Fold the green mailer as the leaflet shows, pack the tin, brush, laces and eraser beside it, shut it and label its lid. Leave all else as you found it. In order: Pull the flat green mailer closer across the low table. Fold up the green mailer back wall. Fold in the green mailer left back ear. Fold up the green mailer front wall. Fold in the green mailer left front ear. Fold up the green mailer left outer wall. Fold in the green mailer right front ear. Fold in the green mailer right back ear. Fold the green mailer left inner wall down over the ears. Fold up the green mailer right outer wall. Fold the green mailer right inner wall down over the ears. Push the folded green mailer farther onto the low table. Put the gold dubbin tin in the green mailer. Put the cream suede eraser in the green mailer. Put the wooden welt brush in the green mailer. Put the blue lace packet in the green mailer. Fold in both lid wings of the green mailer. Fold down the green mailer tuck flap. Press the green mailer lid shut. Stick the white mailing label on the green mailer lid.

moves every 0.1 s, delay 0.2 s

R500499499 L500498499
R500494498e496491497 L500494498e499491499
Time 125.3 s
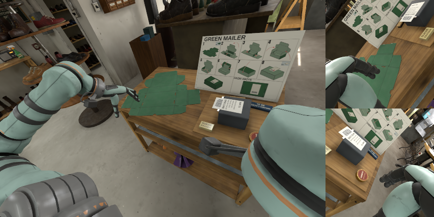C542 R530569278500600500568500573081t513490603i518589604m503590605e578504227 L446570337500600500432500427081t513510603i518411604m503411605e371552283 E544530

R499486497501500499500e490475491 L499486497501500499500e496476496
R498478497e485464488 L498478497e494465495
R499477497e486464488 L498477497e496463499
R500482499e489471491 L500482498e497468502
R502491501499500501500e493481496 L502490501499500501500e499478504
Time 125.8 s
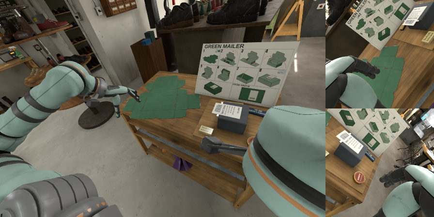C541 R534571281501600501569499573081t513490603i518589604m503590605e576499225 L449571341501600501431501428081t513510603i518411604m503411605e373549286 E544530

R503499501e497493499 L502498501
Re499500500
R500499499 L501499499
hold
hold
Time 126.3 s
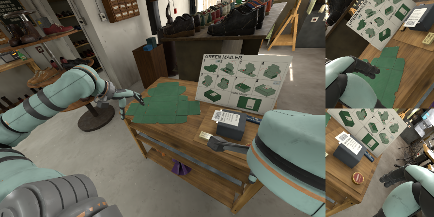C540 R536574283500600500569500572081t513490603i518589604m503590605e575499225 L452574343500600499431499428081t513510603i518411604m503411605e375548289 E544530

B500502500
B501507501
B502515503
R499499501 B503523505
R498499502500500500500 B504531506
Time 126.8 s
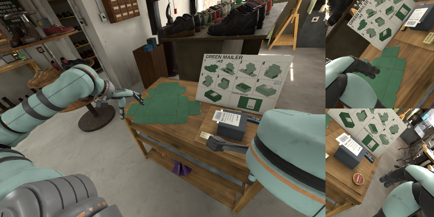C540 R536574283500600500569500572081t513490603i518589604m503590605e575499226 L452574344500600500431500428081t513510603i518411604m503411605e375548290 E544530

B505539507
B506546508
B507552510
B507557511
B507562511
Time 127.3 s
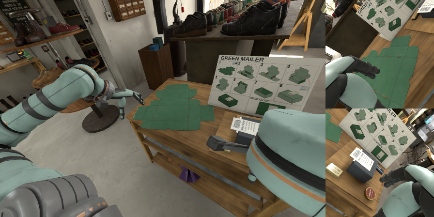C540 R536574283500600500569500572081t513490603i518589604m503590605e577499223 L452574343500600500431500428081t513510603i518411604m503411605e377548288 E544530

B508565512
L499498499 B508567513
B509569513
B509570513
B508569513
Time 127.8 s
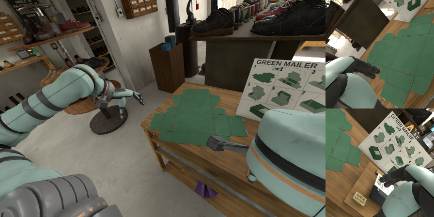C540 R536574283500600500569500572081t513490603i518589604m503590605e578499222 L452574343500600500431500428081t513510603i518411604m503411605e377548287 E544530

B508567512
B508563511
B508560511
B507555511
B506550510
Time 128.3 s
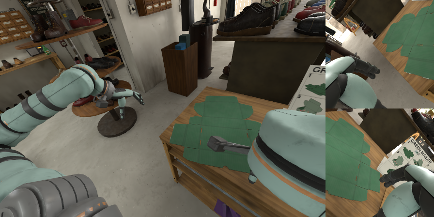C540 R537574283500600500569500572081t513490603i518589604m503590605e576499225 L452574343500600500431500428081t513510603i518411604m503411605e375548289 E544530

B505543508
B505537506
B504529505
B503521504
B502512503
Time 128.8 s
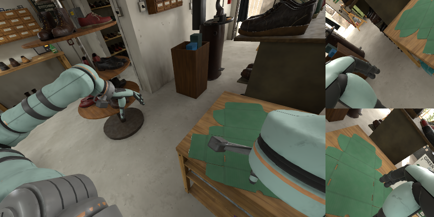C540 R537574283500600500569500572081t513490603i518589604m503590605e577499224 L453574343500600500431500428081t513510603i518411604m503411605e376548288 E544530

B501505501
hold
hold
hold
hold
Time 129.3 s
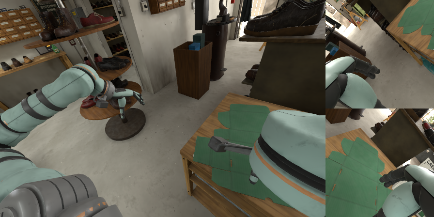C540 R536574283500600500569500572081t513490603i518589604m503590605e575499226 L452574343500600500431500428081t513510603i518411604m503411605e374548290 E544530

E497501
E481506
E451515
E417526
E388535
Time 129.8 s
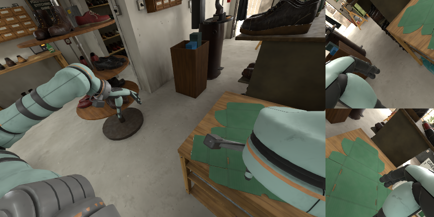C542 R532573286500600500563500577081t513490603i518589604m503590605e576498232 L444574340500600500436500423081t513510603i518411604m503411605e371547280 E540531

E371540
E369540
E382536
E409528
E445517
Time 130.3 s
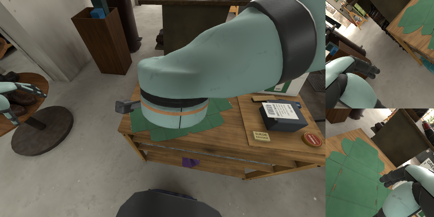C559 R486568299500600500500500600081t513490603i518589604m503590605e554494284 L384569284500600500500500400081t513510603i518411604m503411605e365543192 E500544

hold
hold
hold
hold
hold
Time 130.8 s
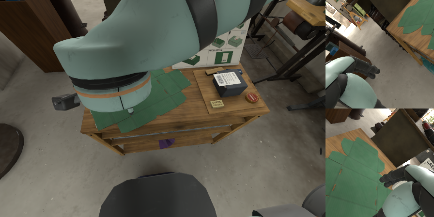C561 R477568298500600500487500599081t513490603i518589604m503590605e546493292 L377568270500600500513500401081t513510603i518411604m503411605e371542176 E492546

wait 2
R501500498499501501500
R500502495495502503500
R497504492490504505500e503506505
R495507488485507508500e503508506
R493508484480511510500e505513510
R490507480475514513500e508517512
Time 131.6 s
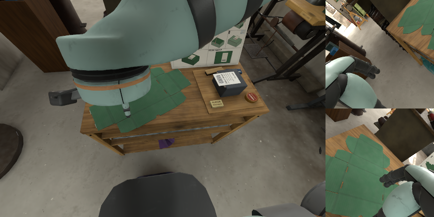C561 R475570294492599486493513599081t513490603i518589604m503590605e548496294 L377568270500600500513500401081t513510603i518411604m503411605e371542176 E492546

R486504477470517516500e510522514
R482499476464522517500e512525515
R478491477459527519500e513528515
R474483482454531520500e516531515
R473473491449535520500e519533514
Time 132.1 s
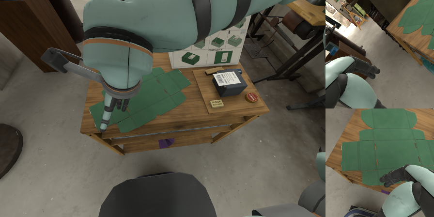C561 R463569280446561442515575564081t513490603i518589604m503590605e553507301 L377568270500600500513500401081t513510603i518411604m503411605e371542176 E492546

R473464505444540519500e521537513
R476458523439543518500e523540511
R482457544434546517500e524541508
R492461565430548516500e526544505
R505472584426548515500e527546502
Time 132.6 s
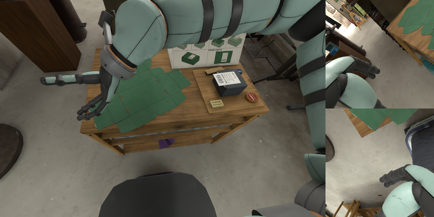C561 R449549290404488476498593463081t513490603i518589604m503590605e565525307 L377568270500600500513500401081t513510603i518411604m503411605e371542175 E492546

R521489598424548515500e527546499
R538510606422548516500e528545495
R553528605423549518500e526543492
R562539596429549518500e521540490
R563540580440548518500e512536491
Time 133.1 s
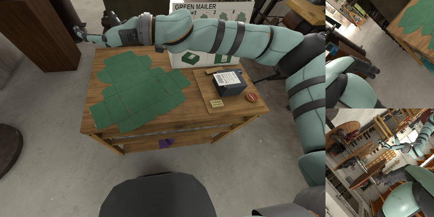C561 R463549346436509576424483438081t513490603i518589604m503590605e579547305 L377568270500600500513500401081t513510603i518411604m503411605e371542175 E492546

R556534559452544513500e502531494
R549531541461539508500e495528497
R545533525464533504500e493526497
R543535512465528502500e493523497
R539535501467523500500e493520496
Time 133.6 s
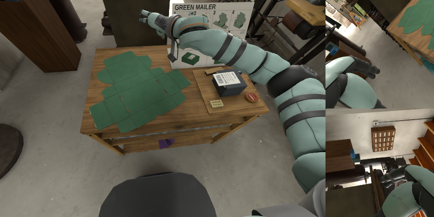C561 R494571376488573567422451540081t513490603i518589604m503590605e581563302 L377568270500600500513500401081t513510603i518411604m503411605e371542175 E492546

R535534492469519499500e493519496
R531530486471515498500e494517496
R526527483474511498500e494515497
R522522482477508498500e494513497
R518517483480505498500e495510497
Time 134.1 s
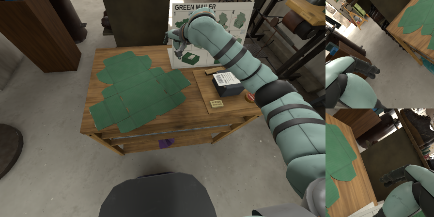C561 R512590370504598518442488581081t513490603i518589604m503590605e579573300 L377568270500600500513500401081t513510603i518411604m503411605e371542175 E492546

R515513485484503498500e495508498
R512508488488502498500e496507498
R509505491492501499500e497505499
R505503494495501500500e498503499
hold
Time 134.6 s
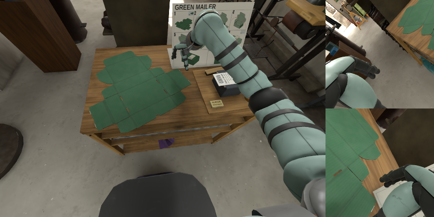C561 R520598362507599490447512584081t513490603i518589604m503590605e578577298 L377568270500600500513500401081t513510603i518411604m503411605e371542175 E492546

hold
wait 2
R502498499
R502497498
hold
hold
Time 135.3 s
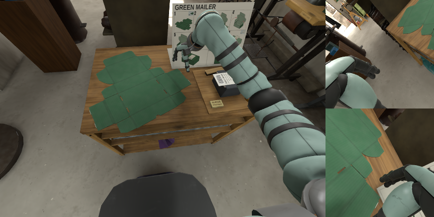C561 R520598361507599488448514584081t513490603i518589604m503590605e578578298 L377568270500600500513500401081t513510603i518411604m503411605e371542175 E492546

hold
Le497510505
Le495523510
Le494531513
Le495531516
Le496530518
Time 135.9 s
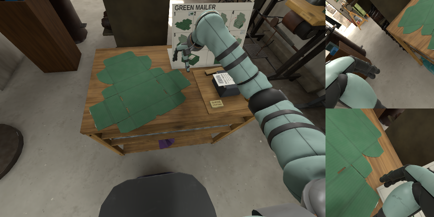C561 R520599362507599488448514584081t513490603i518589604m503590605e578578298 L377569270500600500513500401081t513510603i518411604m503411605e369552179 E492546

Le497530519
Le498528520
L504500501e499523520
R500501500 L511507508499498500500e497511518
R500503503 L518514516498496500500e494499516
